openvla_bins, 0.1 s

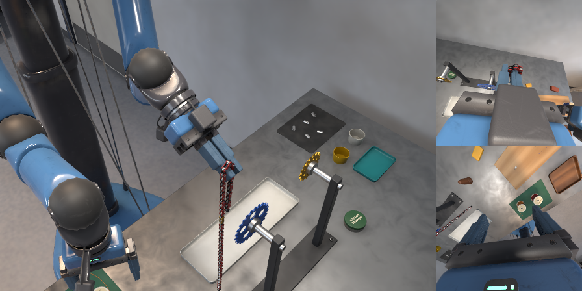R -202 240 788, 1 70 71, -96 21 -19, 94. L 21 43 746, 62 78 -5, -70 52 -49, 8. Camera 1032, 0 -69 -73

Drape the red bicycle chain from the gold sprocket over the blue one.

128 128 128 128 128 128 255 129 129 126 128 128 128 21
